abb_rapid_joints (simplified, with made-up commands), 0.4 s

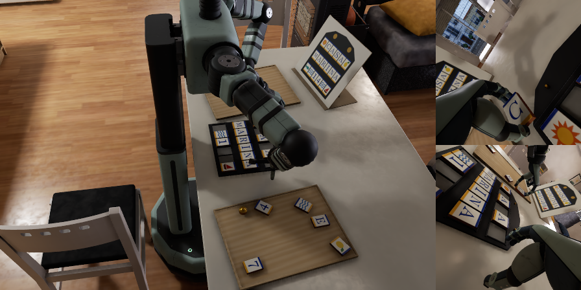R joints 85 63 24 124 -10 14 -130, 262 -200 56, 0 0 -100, 42 91 0, 67, tips 13 0 105, 20 79 105, 5 79 105, -8 34 55. L joints 66 32 37 123 -42 80 -93, 326 118 54, 4 5 -100, -100 7 -4, 51, tips 13 -7 105, 20 -71 105, 5 -71 105, -8 -36 47. Torso joints 823. Base. Camera -73 -1090 1170, 9 68 -73, 99 -13 0
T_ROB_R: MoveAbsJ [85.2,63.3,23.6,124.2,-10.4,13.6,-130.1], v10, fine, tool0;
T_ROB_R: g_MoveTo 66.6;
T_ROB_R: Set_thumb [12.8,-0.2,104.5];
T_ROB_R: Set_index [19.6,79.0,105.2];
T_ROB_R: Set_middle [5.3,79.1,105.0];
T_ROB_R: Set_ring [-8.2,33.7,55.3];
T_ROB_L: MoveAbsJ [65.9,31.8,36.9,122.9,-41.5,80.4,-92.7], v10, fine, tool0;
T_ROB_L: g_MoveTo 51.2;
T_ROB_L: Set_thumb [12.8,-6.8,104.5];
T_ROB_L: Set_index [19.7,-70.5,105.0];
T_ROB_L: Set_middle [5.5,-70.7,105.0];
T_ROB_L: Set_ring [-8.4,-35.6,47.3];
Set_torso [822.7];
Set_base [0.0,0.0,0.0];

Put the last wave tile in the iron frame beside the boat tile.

T_ROB_R: MoveAbsJ [76.4,71.7,27.6,125.7,-25.5,30.3,-115.0], v150, fine, tool0;
T_ROB_R: Set_thumb [12.9,-0.3,104.6];
T_ROB_R: Set_index [19.6,78.3,105.1];
T_ROB_R: Set_middle [5.3,78.7,105.0];
T_ROB_R: Set_ring [-8.2,33.7,55.4];
T_ROB_L: MoveAbsJ [64.0,11.7,32.6,120.5,-40.6,99.1,-77.7], v300, fine, tool0;
T_ROB_L: g_MoveTo 36.8;
T_ROB_L: Set_thumb [13.7,-22.4,103.5];
T_ROB_L: Set_index [19.0,-62.9,104.4];
T_ROB_L: Set_middle [5.3,-63.5,104.0];
T_ROB_L: Set_ring [-8.4,-35.6,47.4];
Set_base [0.0,-0.1,0.0];
